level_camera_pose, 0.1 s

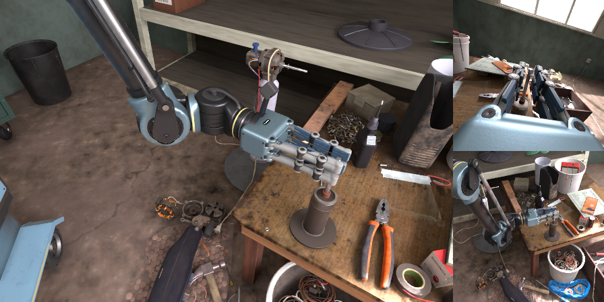R 174 339 339, 79 0 -61, -61 0 -79, 22. Camera 530, 0 68 74, 100 0 0
R544585335579500439439500421022

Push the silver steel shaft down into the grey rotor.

R543586335579500439439500421022
